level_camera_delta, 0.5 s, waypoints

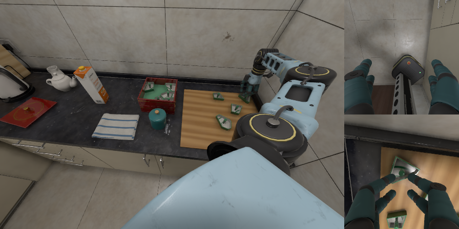R 465 478 560, 6 100 -1, 3 -1 -100, 23, tips 19 -19 131, 19 20 132, -19 20 131, -19 -20 131. L -464 358 -155, 0 100 0, 14 0 99, 112, tips 19 66 131, 19 -66 131, -19 -66 131, -19 66 131. Base. Head -40 52. Camera 1298, 0 78 62, 100 0 0

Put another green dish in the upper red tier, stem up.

R500527499501500499501i500500500m500500500r500500500 L500500500500500500500 B500500500
